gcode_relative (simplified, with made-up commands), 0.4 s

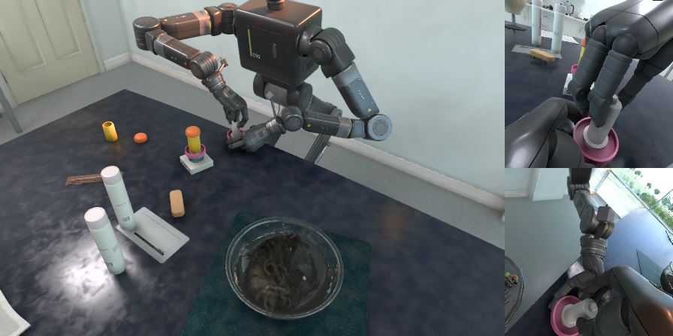R 346 63 93, 1 -1 -100, -24 97 -1, 20, tips 15 29 124, 24 64 125, 7 64 125, -10 43 56, -22 42 51. L 346 65 20, 2 -79 -61, -100 0 -3, 51, tips 14 -12 124, 23 -79 125, 6 -76 125, -10 -42 56, -22 -42 51. Base. Camera 1103 758 765, -59 -48 -65, -64 77 1

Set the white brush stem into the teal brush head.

T1 G91 G1 X-0.5 Y-0.2 Z-0.5 A0.1 B0.2 C-30.7 S5.0
T2 G91 G1 X0.0 Y0.0 Z0.0 A0.0 B0.0 C0.0 S35.9
T2 M100 (thumb) 1.2 -0.4 -0.2
T2 M100 (ring) 0.4 -1.1 -1.2
